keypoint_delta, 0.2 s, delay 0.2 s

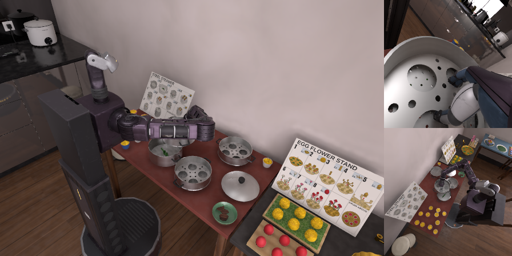R -35 885 1082, 1 100 0, -90 1 44, 45, tips 13 11 104, 19 71 106, 6 67 105, -9 35 47, -18 35 43. Base. Camera 1044, 3 61 79, 100 -4 0

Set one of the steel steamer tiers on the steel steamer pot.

R433518484489500517507499477t501529492i500488499m499484496r500500500l500500500 B500500500
